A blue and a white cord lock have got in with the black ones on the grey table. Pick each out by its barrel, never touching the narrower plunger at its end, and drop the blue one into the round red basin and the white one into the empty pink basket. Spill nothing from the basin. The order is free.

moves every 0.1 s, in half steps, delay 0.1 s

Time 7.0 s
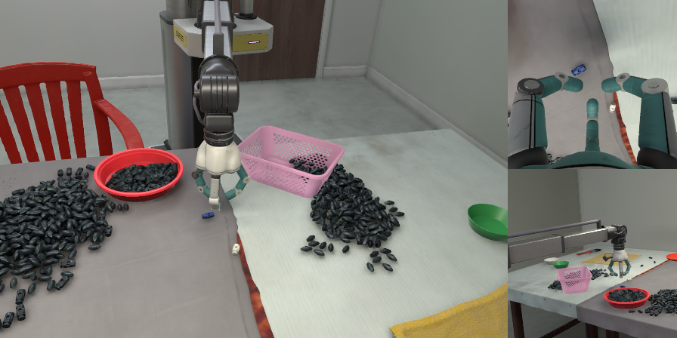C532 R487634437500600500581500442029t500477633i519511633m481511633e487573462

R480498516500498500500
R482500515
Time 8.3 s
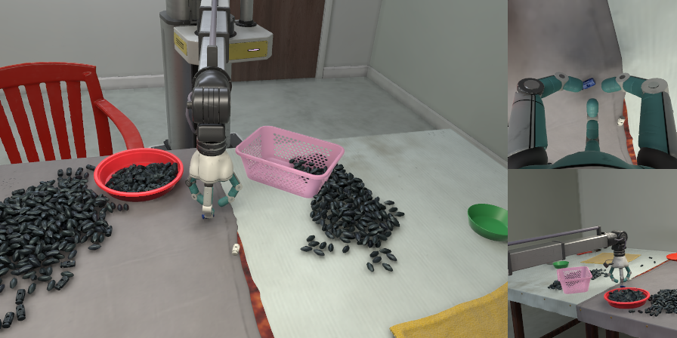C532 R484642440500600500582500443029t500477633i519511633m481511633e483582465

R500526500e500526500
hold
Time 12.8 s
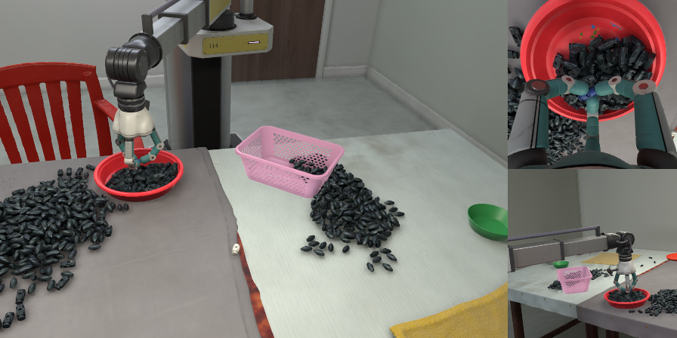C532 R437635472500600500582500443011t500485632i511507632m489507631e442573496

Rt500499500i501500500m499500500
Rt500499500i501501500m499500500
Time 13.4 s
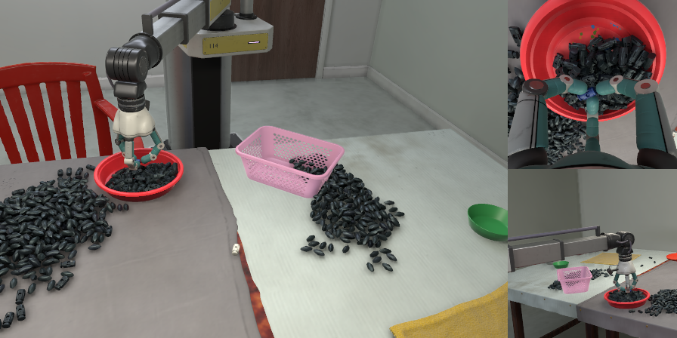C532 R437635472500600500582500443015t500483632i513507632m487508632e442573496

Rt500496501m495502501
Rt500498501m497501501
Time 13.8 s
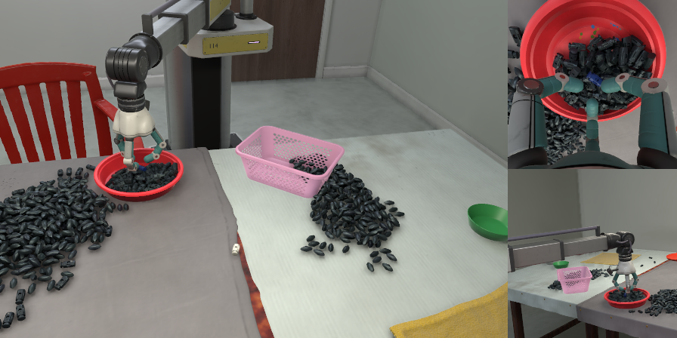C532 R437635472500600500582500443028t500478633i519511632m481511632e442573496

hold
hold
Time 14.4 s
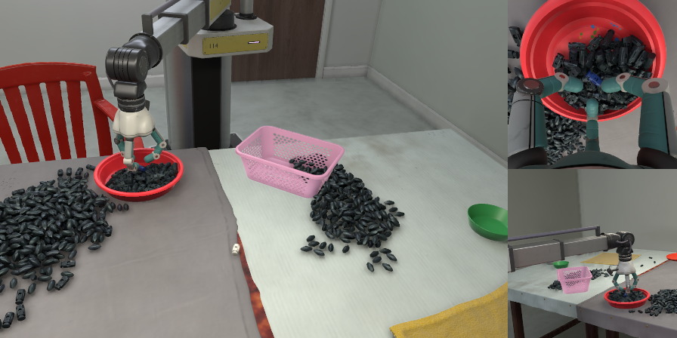C532 R437635472500600500582500443029t500477633i519511632m481511632e442573496

hold
hold
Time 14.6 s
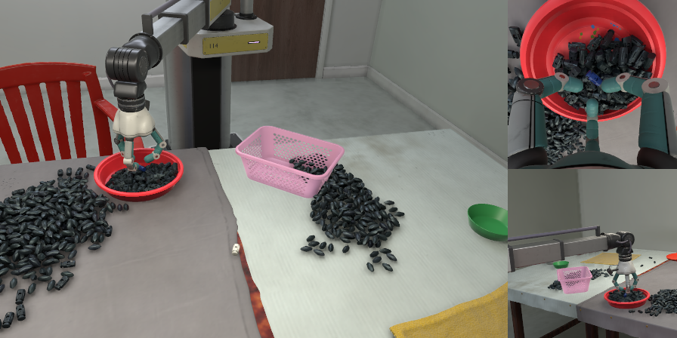C532 R437635472500600500582500443029t500477633i519511632m481511632e442573496

hold
hold
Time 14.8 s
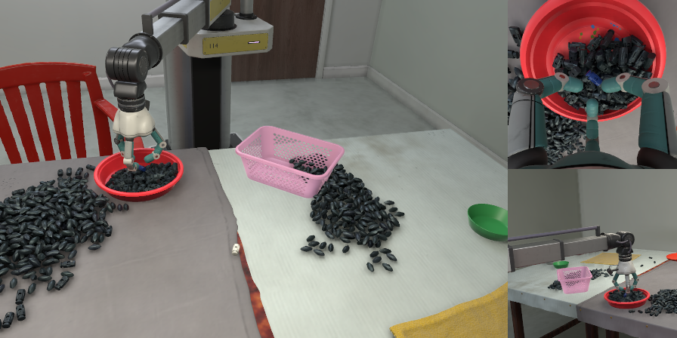C532 R437635472500600500582500443029t500477633i519511632m481511632e442573496

hold
hold
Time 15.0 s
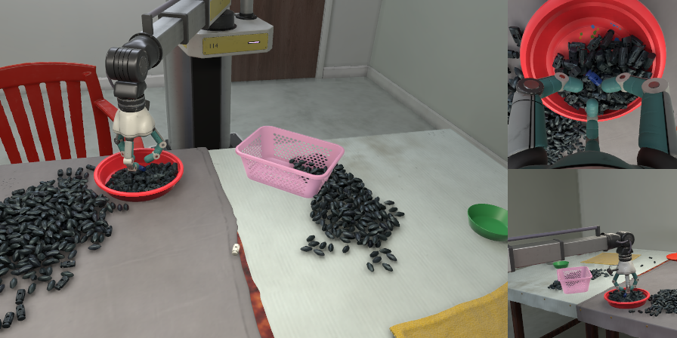C532 R437635472500600500582500443029t500477633i519511632m481511632e442573496

hold
hold
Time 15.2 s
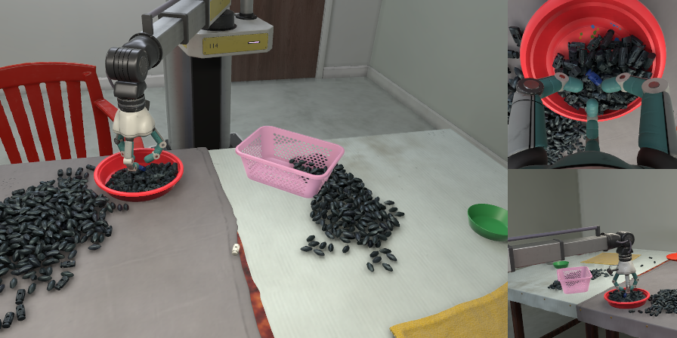C532 R437635472500600500582500443029t500477633i519511632m481511632e442573496

hold
hold
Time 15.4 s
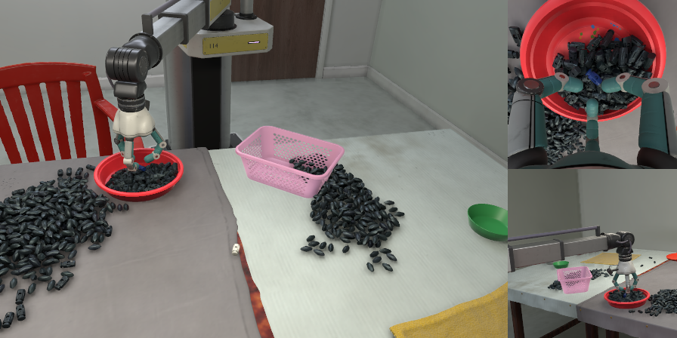C532 R437635472500600500582500443029t500477633i519511632m481511632e442573496

hold
hold
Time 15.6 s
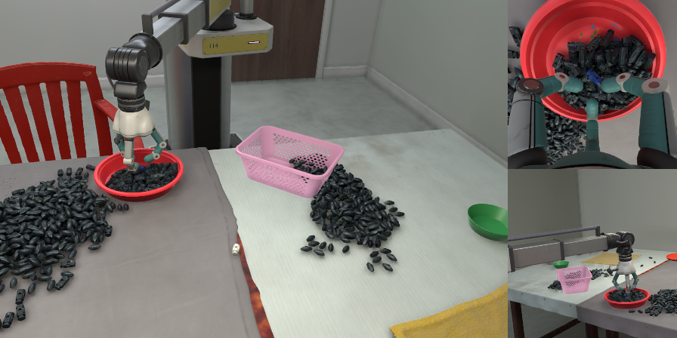C532 R437635472500600500582500443029t500477633i519511632m481511632e442573496

hold
hold
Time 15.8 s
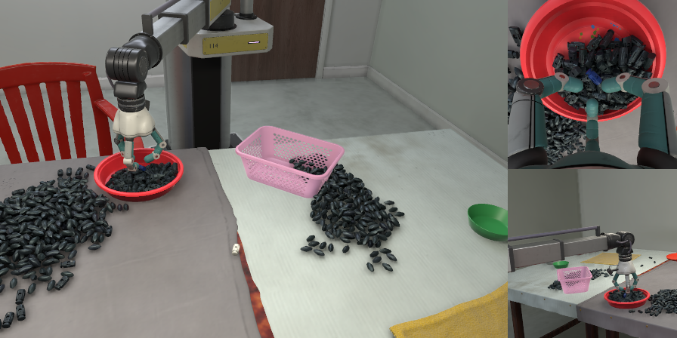C532 R437635472500600500582500443029t500477633i519511632m481511632e442573496

hold
hold
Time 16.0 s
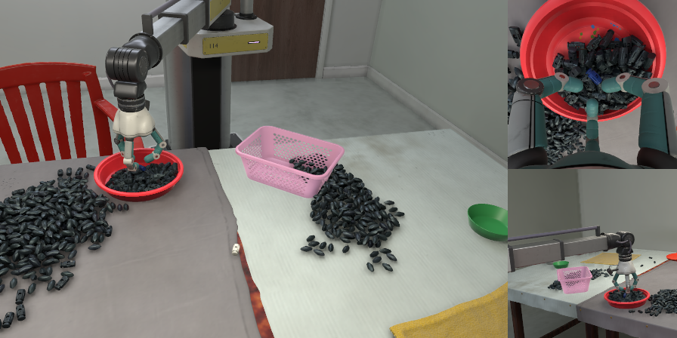C532 R437635472500600500582500443029t500477633i519511632m481511632e442573496

hold
hold
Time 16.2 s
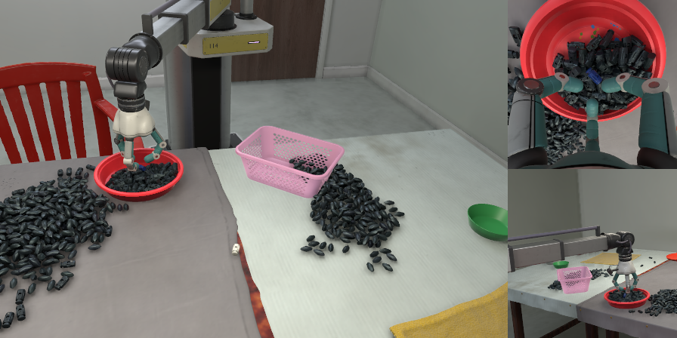C532 R437635472500600500582500443029t500477633i519511632m481511632e442573496

hold
hold
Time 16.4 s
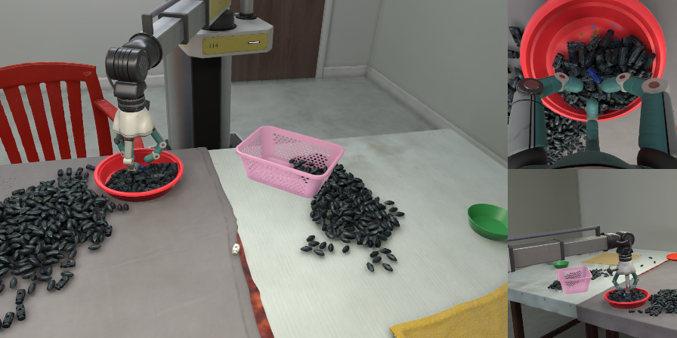C532 R437635472500600500582500443029t500477633i519511632m481511632e442573496

hold
hold
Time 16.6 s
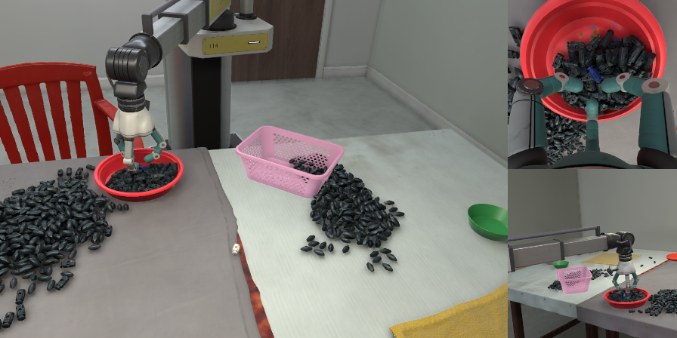C532 R437635472500600500582500443029t500477633i519511632m481511632e442573496

hold
hold
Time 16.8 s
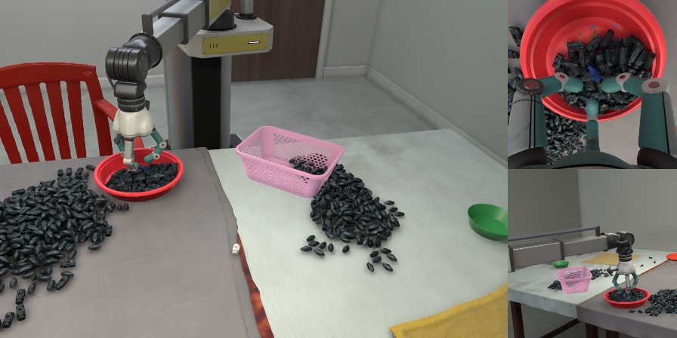C532 R437635472500600500582500443029t500477633i519511632m481511632e442573496

hold
hold
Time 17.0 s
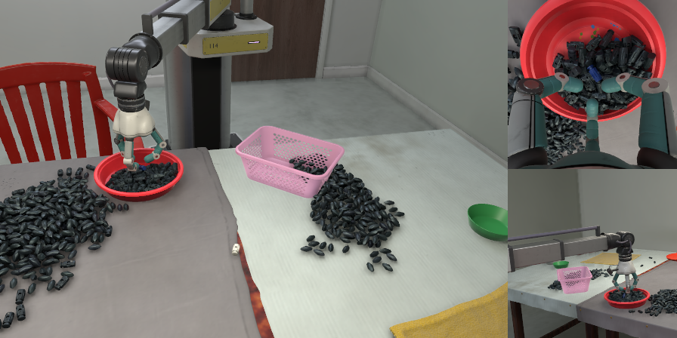C532 R437635472500600500582500443029t500477633i519511632m481511632e442573496

hold
hold
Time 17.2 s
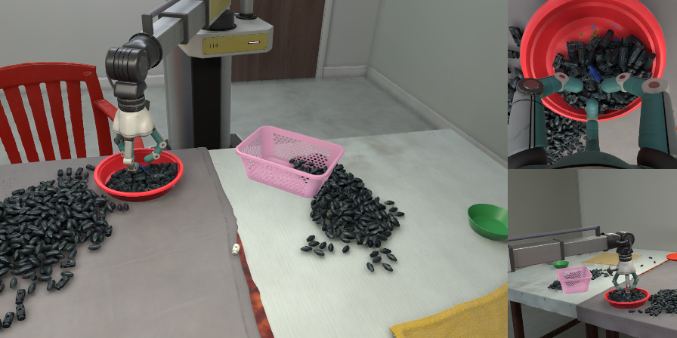C532 R437635472500600500582500443029t500477633i519511632m481511632e442573496

hold
hold
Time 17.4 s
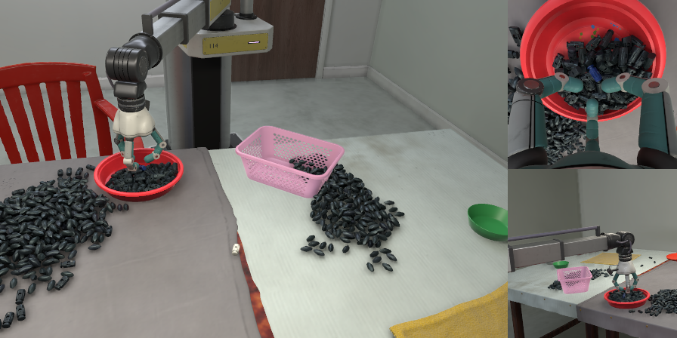C532 R437635472500600500582500443029t500477633i519511632m481511632e442573496

hold
hold
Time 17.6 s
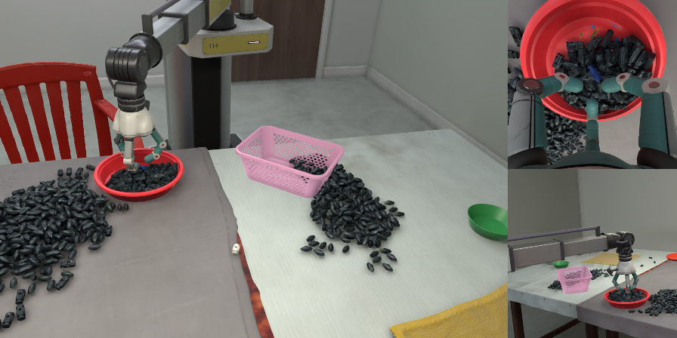C532 R437635472500600500582500443029t500477633i519511632m481511632e442573496

hold
hold
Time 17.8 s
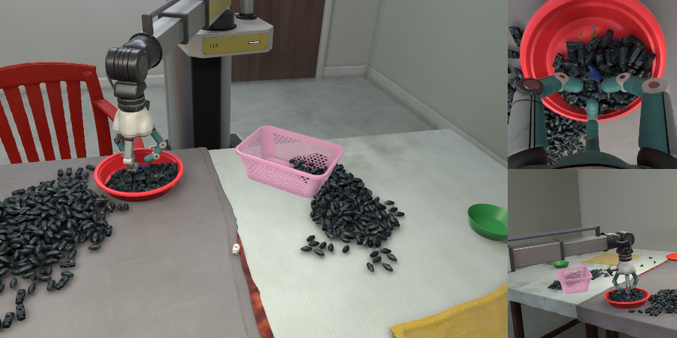C532 R437635472500600500582500443029t500477633i519511632m481511632e442573496

hold
hold
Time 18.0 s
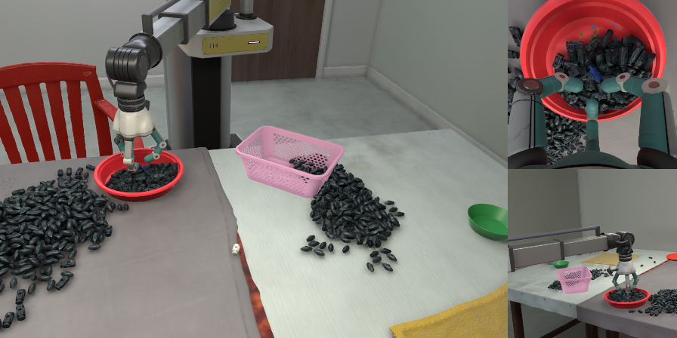C532 R437635472500600500582500443029t500477633i519511632m481511632e442573496

hold
hold
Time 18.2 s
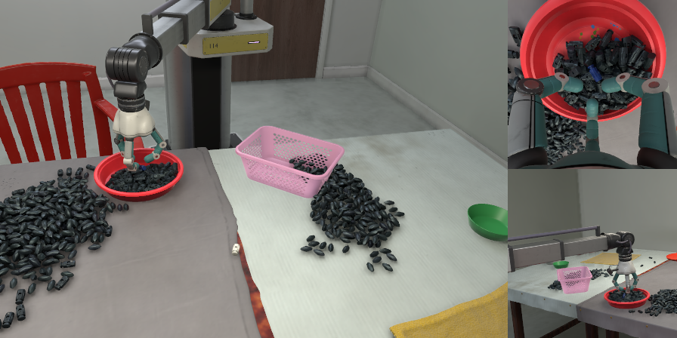C532 R437635472500600500582500443029t500477633i519511632m481511632e442573496

R509500490500494500500
R524500478498490501500
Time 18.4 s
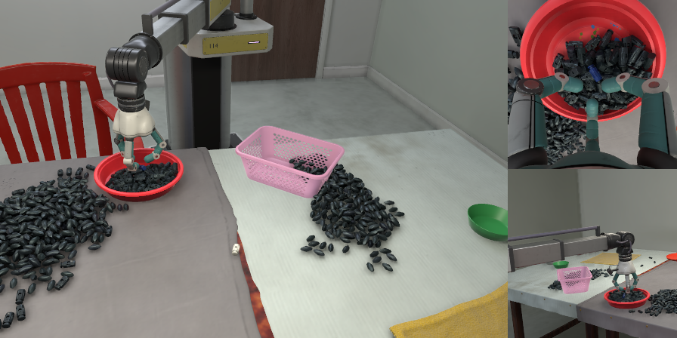C532 R437635472500600500582500443029t500477633i519511632m481511632e442573496

R541500462496482501500
R554500449496476501500
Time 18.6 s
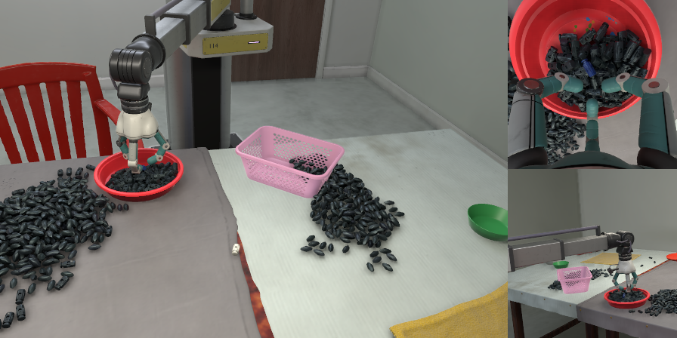C532 R440635469500600499585500447029t500477633i519511632m481511632e444573494

R566500436494470502500
R574500428494466502500
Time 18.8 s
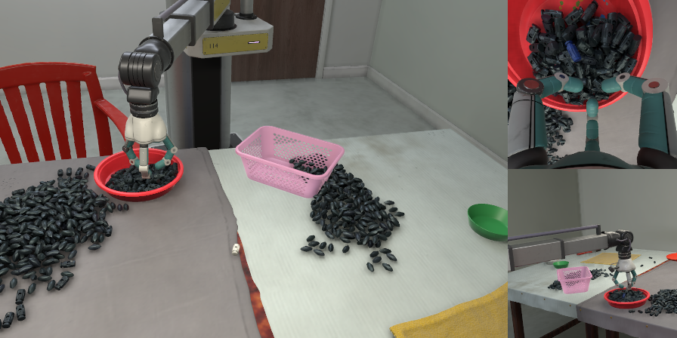C532 R447635462499600498590500456029t500477633i519511632m481511632e449573490

R578498427494466502500
R577500425494466502500
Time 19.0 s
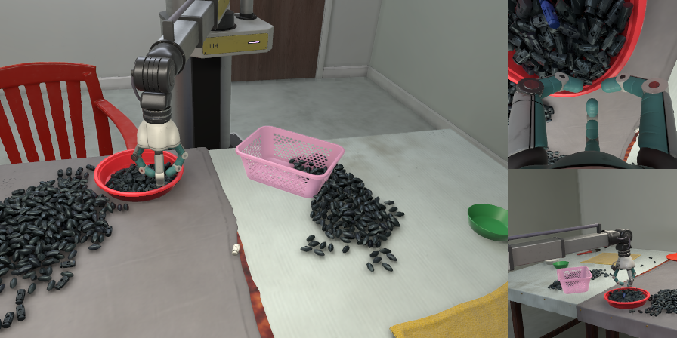C532 R455635454499600495595500469029t500477633i519511632m481511632e457573484

R577498425492466503500
R578498427493466505500
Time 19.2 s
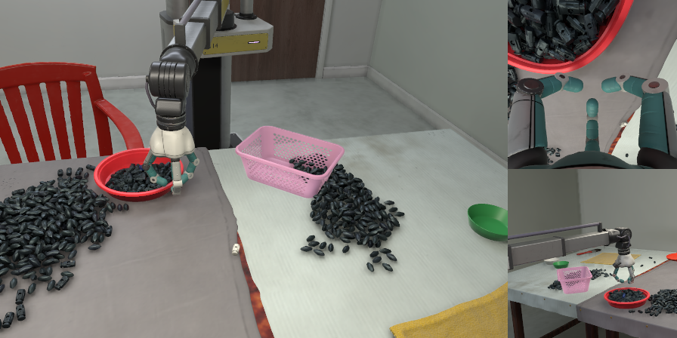C532 R464635446499600493598500481029t500477633i519511632m481511632e464573477

R578498427493466505500
R575500426493466505500
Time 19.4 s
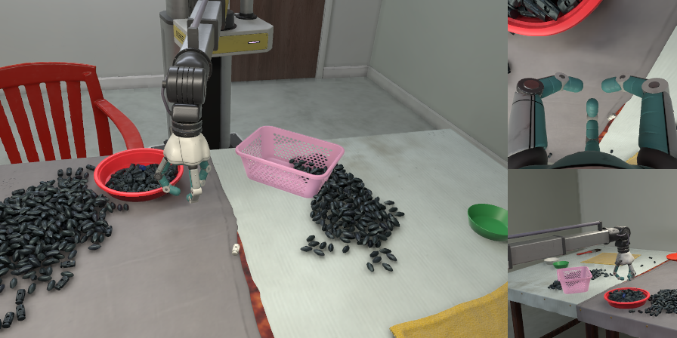C532 R472634438498600491600502494029t500477633i519511632m481511632e472573471

R576500428495466504500
R577498430495466504500
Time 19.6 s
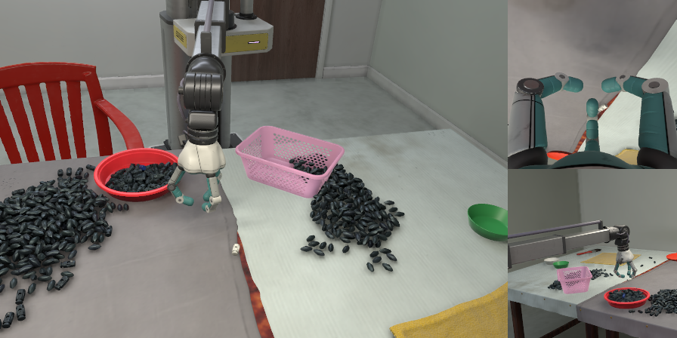C532 R478634432497599488600503504029t500477633i519511632m481511632e480573464

R570496434495470504500
R562496441496474506500
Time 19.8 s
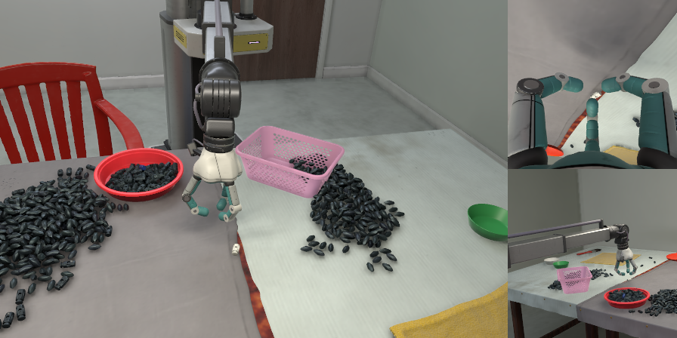C532 R489634423497599486598505519029t500477633i519511632m481511632e488573458

R544498456495480504500
R530500472497486503500
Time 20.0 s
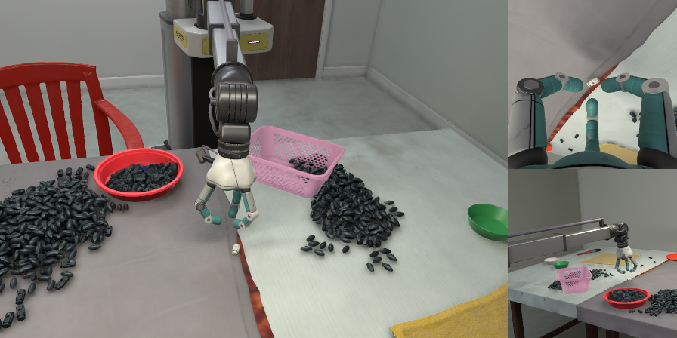C532 R495634417497599484596508528029t500477633i519511632m481511632e494573452

R513500489
hold
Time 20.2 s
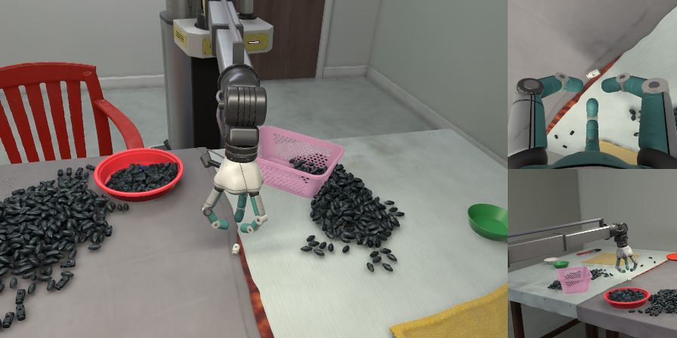C532 R498634414496599483594509532029t500477633i519511632m481511632e498573450

hold
R500500500
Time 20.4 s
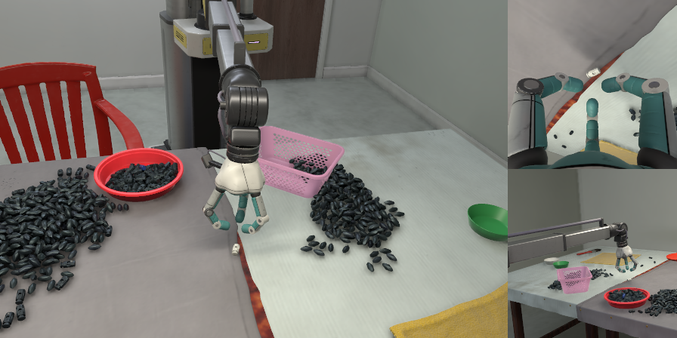C532 R498634414496599483594509532029t500477633i519511632m481511632e498573449

hold
hold
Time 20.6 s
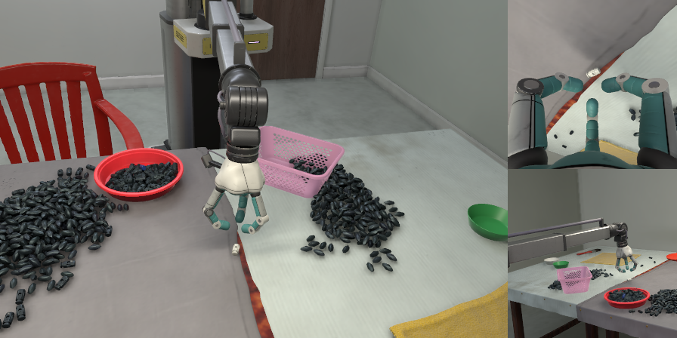C532 R498634414496599483594509532029t500477633i519511632m481511632e498573449

hold
hold
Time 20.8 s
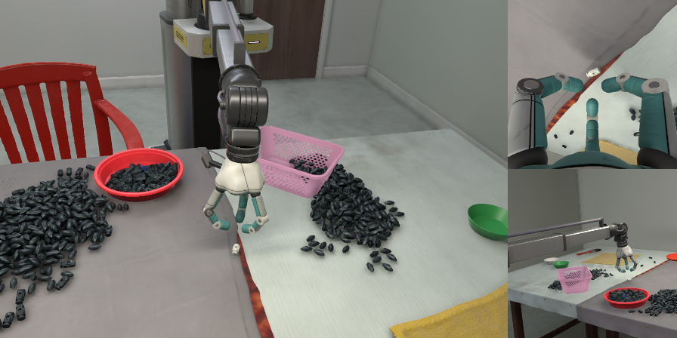C532 R498634414496599483594509532029t500477633i519511632m481511632e498573449

hold
hold
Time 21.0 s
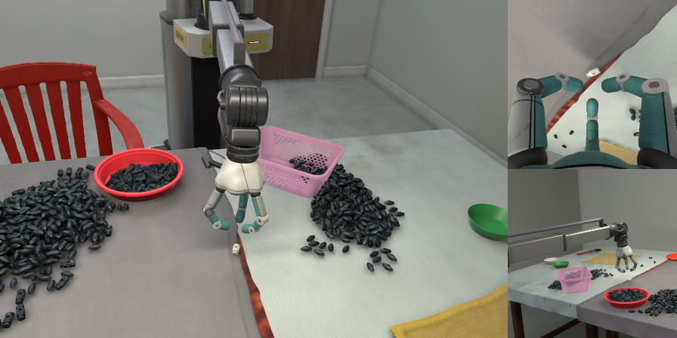C532 R498634414496599483594509532029t500477633i519511632m481511632e498573449

R500510500e498512501
R500528500e498528501
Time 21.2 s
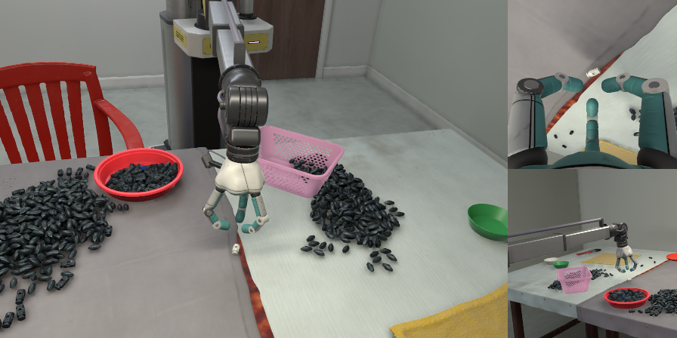C532 R498634414496599483594509532029t500477633i519511632m481511632e498573449

R500546500e497540499
R500552500e497546499
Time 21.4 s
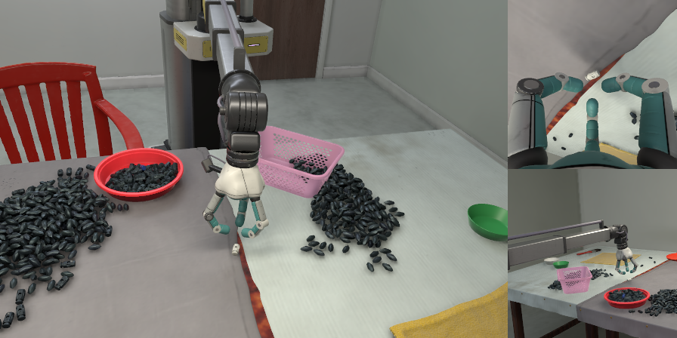C532 R498636414497599483594509532029t500477633i519511632m481511632e498576449

R500552500e497544499
R500548500e498544501
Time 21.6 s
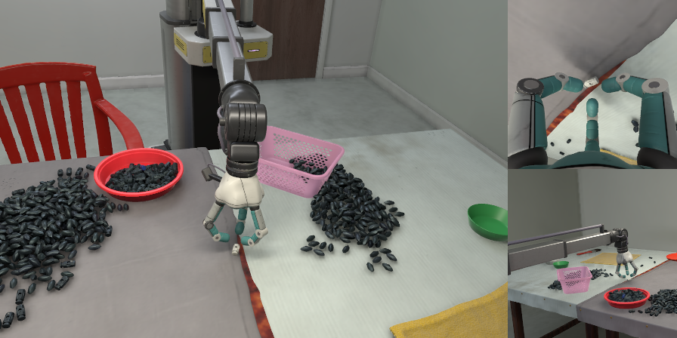C532 R498643414497599484594509532029t500477633i519511632m481511632e498581449

R500534500e499536503
hold
